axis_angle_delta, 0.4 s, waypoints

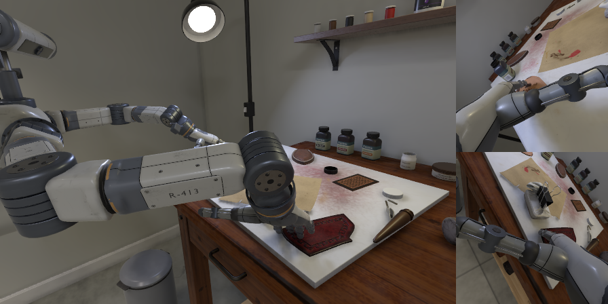R 347 -555 23, -13 -7 -99, 88 46 -15, 96, tips 123 3 32, 26 137 105, 4 152 104, -17 137 105, -38 124 84. L 541 -77 29, 11 -6 -99, -85 51 -12, 96, tips 122 -2 32, 25 -130 110, 4 -141 113, -15 -131 110, -39 -125 83. Camera 94 -806 334, 55 78 -30, 80 -59 -6

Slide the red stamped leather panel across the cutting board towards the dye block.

right position: 0.0 0.0 -0.2; rotation: -0.27 0.74 -0.62 1.1; thumb: 0.0 -0.2 -0.1; index: 0.0 0.0 0.0; middle: 0.4 -0.1 0.0; ring: 0.1 -0.1 0.1
left position: 0.2 2.6 -2.0; rotation: 0.34 0.40 0.85 1.6; thumb: 0.0 0.1 0.0; index: 0.0 0.0 0.0; middle: 0.0 0.0 0.0; ring: 0.0 0.0 0.0; little: -0.1 0.0 0.0
